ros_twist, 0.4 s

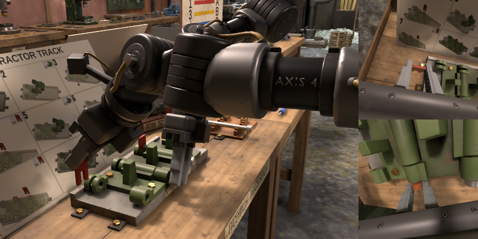R 462 -25 38, 14 33 -93, -37 -86 -35, 19. L 608 93 135, 61 -27 -74, -40 -92 0, 25. Base. Camera 427 618 380, 5 -94 -33, -100 -5 0

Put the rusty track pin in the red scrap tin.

right_twist: {linear: {x: -0.179, y: 0.077, z: -0.002}, angular: {x: 0.00, y: 0.00, z: 0.00}}
right_gripper: {position: 0.000}
left_twist: {linear: {x: 0.000, y: 0.000, z: 0.000}, angular: {x: 0.00, y: 0.00, z: 0.00}}
left_gripper: {position: 0.010}
cmd_vel: {linear: {x: 0.000, y: 0.000}, angular: {z: 0.000}}
